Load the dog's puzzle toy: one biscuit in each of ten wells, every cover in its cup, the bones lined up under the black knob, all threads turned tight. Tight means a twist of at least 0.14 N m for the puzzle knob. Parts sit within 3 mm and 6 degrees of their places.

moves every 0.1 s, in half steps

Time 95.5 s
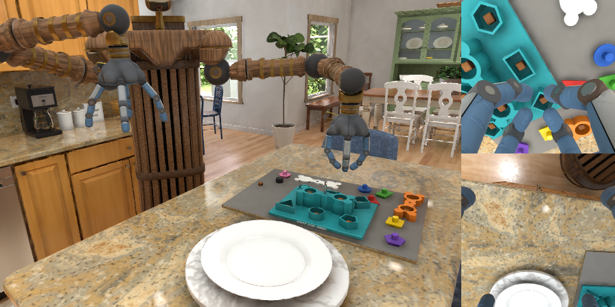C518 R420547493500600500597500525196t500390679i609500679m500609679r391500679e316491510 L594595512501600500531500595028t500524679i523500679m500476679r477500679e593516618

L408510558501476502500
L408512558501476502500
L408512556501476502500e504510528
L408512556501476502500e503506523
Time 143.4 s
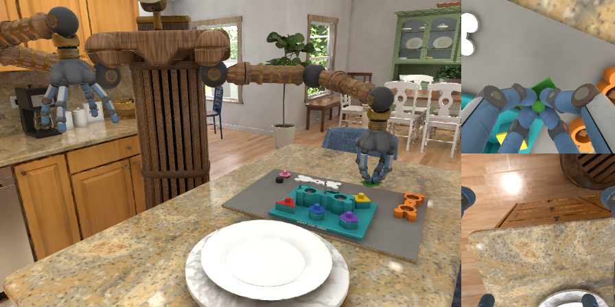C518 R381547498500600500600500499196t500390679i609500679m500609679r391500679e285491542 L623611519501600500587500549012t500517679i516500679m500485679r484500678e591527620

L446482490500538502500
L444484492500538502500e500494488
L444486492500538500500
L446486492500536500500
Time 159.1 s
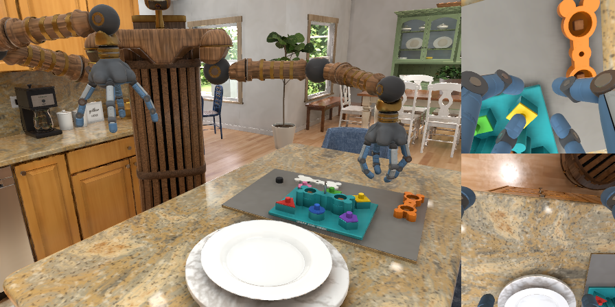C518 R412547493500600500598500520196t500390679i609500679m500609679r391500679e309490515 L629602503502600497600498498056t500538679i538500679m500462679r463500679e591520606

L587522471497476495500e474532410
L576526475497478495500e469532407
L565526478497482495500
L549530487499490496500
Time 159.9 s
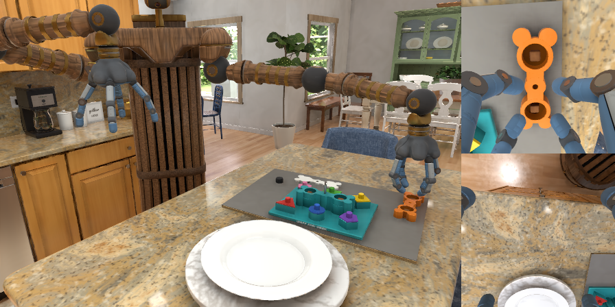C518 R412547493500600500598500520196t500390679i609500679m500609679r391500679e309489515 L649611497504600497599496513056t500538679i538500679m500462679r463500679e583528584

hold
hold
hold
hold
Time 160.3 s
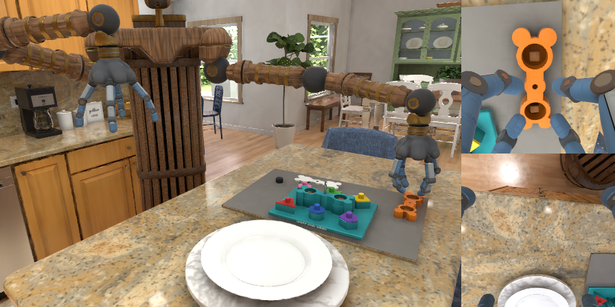C518 R412547493500600500598500520196t500390679i609500679m500609679r391500679e309489515 L649611497505600497599496513056t500538679i538500679m500462679r463500679e583528584

hold
L493496505
hold
hold
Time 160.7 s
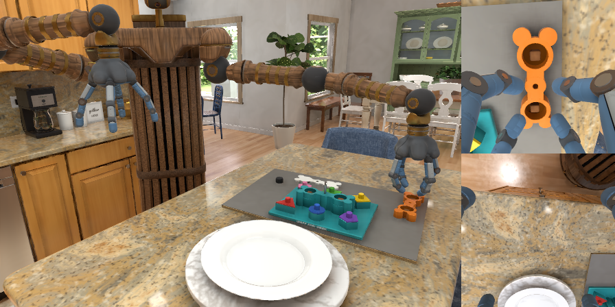C518 R412547494500600500598500520196t500390679i609500679m500609679r391500679e309489515 L649611497505600497599496513056t500538679i538500679m500462679r463500679e583528584

L493502505
L493526505
L493552507
L493560505
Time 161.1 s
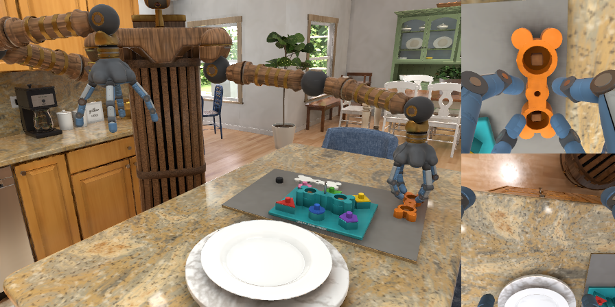C518 R412547493500600500598500520196t500390679i609500679m500609679r391500679e309489515 L649619497504600497599496513056t500538679i538500679m500462679r463500679e582531584

L493554505
L493534505
L493516505
L495502505
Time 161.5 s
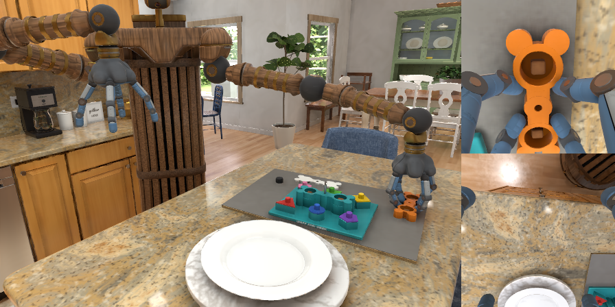C518 R412547493500600500598500520196t500390679i609500679m500609679r391500679e309489515 L649626497505600497599496513055t500538679i538500678m500462679r463501679e581536582

Lr499499500
L493498505
Lt500498500i498500500m500502500r503499500
Lt500496500i496500500m500504500r505499500
Lt500496500
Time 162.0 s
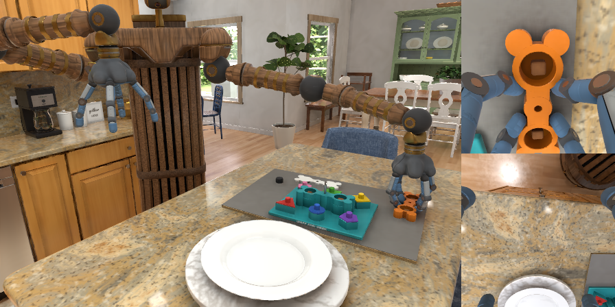C518 R412547493500600500598500520196t500390679i609500679m500609679r391500679e309489515 L649626497505600497599496513051t500535679i536499679m501464679r465500679e581537582

Lt500495500i496501500m499505500r505500500
Lt500495500i496501500m499505500r505500500
Lt500495500i495501500m499505500r505500500
Lt500499500i495500500m499505500r506499500
Lt500499499i498500499m499502499r503499499
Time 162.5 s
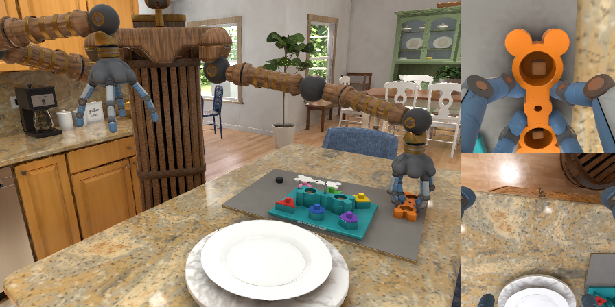C518 R412547493500600500598500520196t500390679i609500679m500609679r391500679e309489515 L649626497505600497599496513043t500532679i532499679m501468680r470501680e581537582

Lt500495497i493501497m499508496r508499496
Lt500490496i488501494m499513494r513499493
Lt500489495i486501493m499515493r515499492
Lr514499493
hold
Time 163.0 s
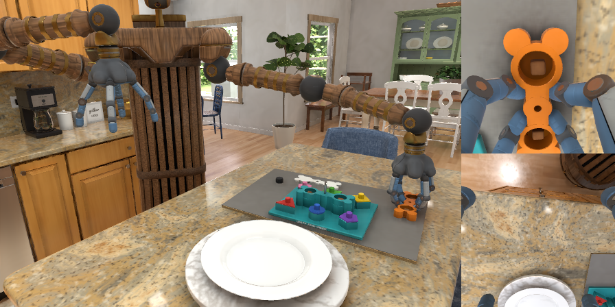C518 R412547493500600500598500520196t500390679i609500679m500609679r391500679e309489515 L649627497505600497599496513039t500529678i531499678m501470678r472502678e581537582

Lr513498494
Lt500492497i487503495r513497495
hold
hold
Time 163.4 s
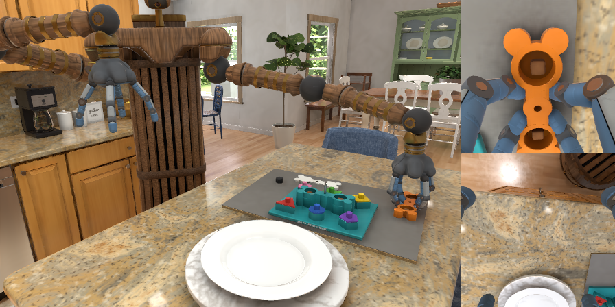C518 R412547493500600500598500520196t500390679i609500679m500609679r391500679e309489515 L649627497505600497599496513038t500529678i530498678m502470678r472502678e581537582

hold
L495494505
Li487504494m497514494r512496494
hold
hold
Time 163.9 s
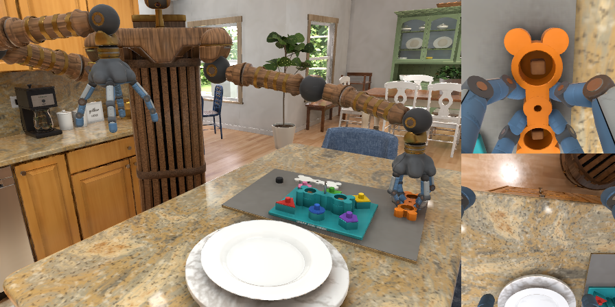C518 R412547493500600500598500520196t500390679i609500679m500609679r391500679e309489515 L649626497505600497599496513038t500529678i530499678m502471678r473502678e581537582

L493484507
L491470506
L485452505500496500500
L475440502500488500500e501472496
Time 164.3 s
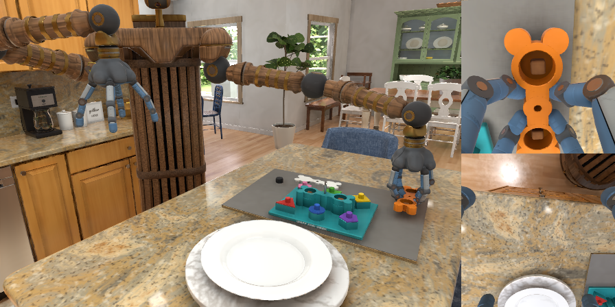C518 R412547493500600500598500520196t500390679i609500679m500609679r391500679e309489515 L647619497505600497599496515038t500529678i530499678m502471678r473502678e583534585

L459440501500478502500i487505494r512495494e505468505
L447448502500468502500
L443458502500464502500
L443462500500464502500
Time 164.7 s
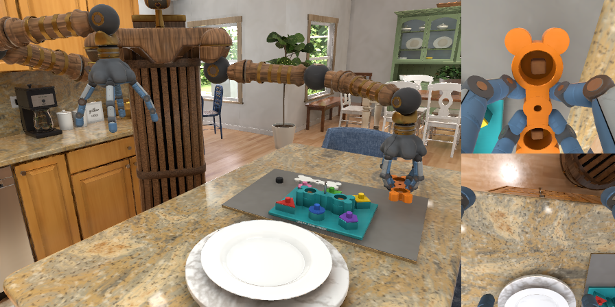C518 R412547494500600500598500520196t500390679i609500679m500609679r391500679e309489515 L637609497505600498592496538038t500529678i530499678m502471678r473501678e587526593

L443466500499464504500t500491496m496513494
L443468500500464502500e499486494
L443470502502462502500e497488493
Re516502491 L441470501502464502500e496490489
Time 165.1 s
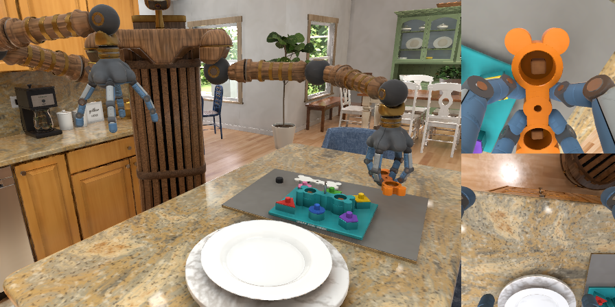C518 R412547494500600500598500520196t500390679i609500679m500609679r391500679e309489515 L625603497505600499578496562038t500529678i530499678m502471678r473501678e589522598

L443472500500464502500m495513494r512494495e498490489
L443472500500464502500
L442480504502464502500
L443474500500464502500
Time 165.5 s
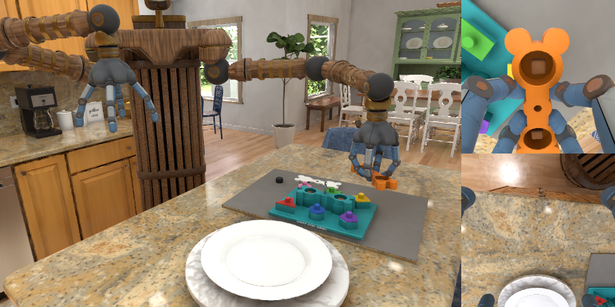C518 R412547493500600500598500520196t500390679i609500679m500609679r391500679e309489516 L613598496505600500558497581038t500529678i530499678m502471678r472501678e589518600

L443478500500464502500i486506494r512494494
L443478500502464502500
L443478500502464500500e494492479
L443480500500464500500e494488479
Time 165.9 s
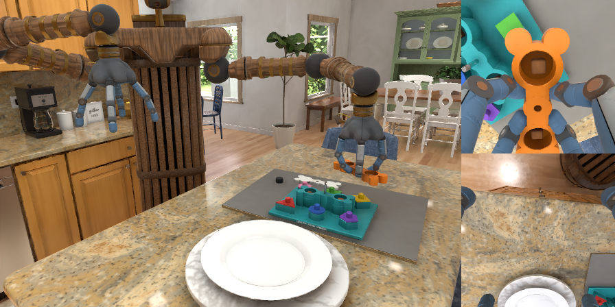C518 R413547493500600500598500520196t500390679i609500679m500609679r391500679e309489515 L601593496505600502534497594038t500529678i530499678m502471678r472501678e590516600

L443484502500464500500
L443486502500464500500
L445482498500464500500
L445488500502464500500
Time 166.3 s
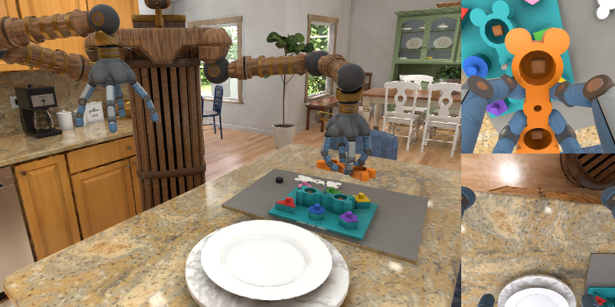C518 R412547493500600500598500520196t500390679i609500679m500609679r391500679e309489515 L590591496504600503507496600038t500529678i530499678m502471678r472501678e589513599

L443492502502464500500t501491496i486506493m494513494r512493494e492498478
L445496502500466500500e492498476
L447506500500474500500
L451518499500482500500
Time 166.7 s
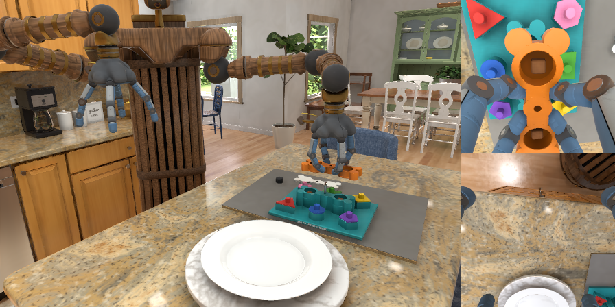C518 R412547494500600500598500520196t500390679i609500679m500609679r391500679e309489515 L580591496504600505485496599038t500529678i530499678m502471678r472501678e588512597

L469526500
L487528502500498502500
L497516504
hold
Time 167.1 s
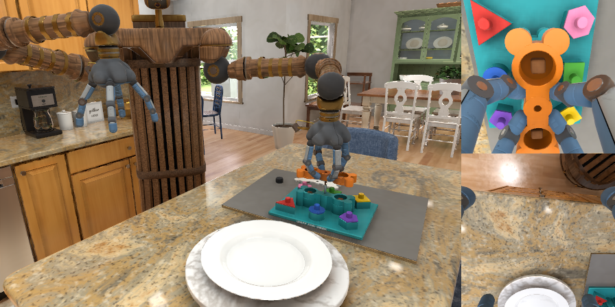C518 R413547493500600500598500520196t500390679i609500679m500609679r391500679e309489515 L576597495503600505481496598038t500529678i530499678m502471678r472501678e588516596

hold
hold
Lt501491496i487507493m493513494
hold
L498500500
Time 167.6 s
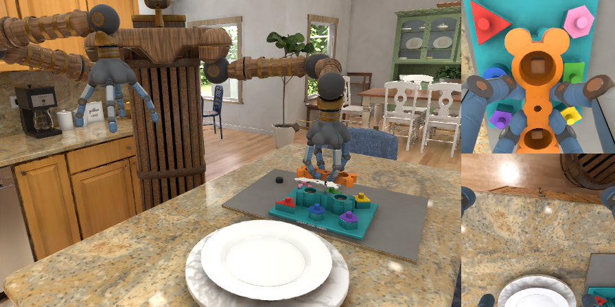C518 R412547493500600500598500520196t500390679i609500679m500609679r391500679e309489515 L576596495503600505482496598038t500529678i530499678m501471678r472501678e588516596

hold
hold
hold
L500502502
L500508502500498500500
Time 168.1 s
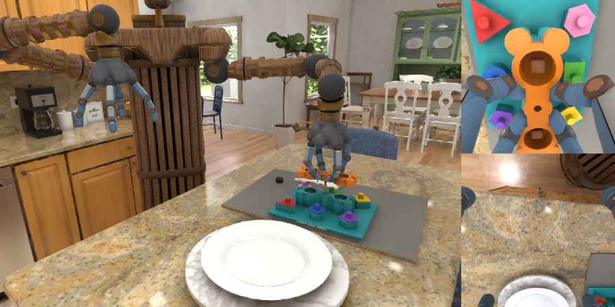C518 R412547493500600500598500520196t500390679i609500679m500609679r391500679e309489515 L576597495503600505482496598038t500529678i530499678m501471678r472501678e588516596

L498512502t501491496i487508494m492513494r512492494
L496512501
L496508501
L497506504e495502485
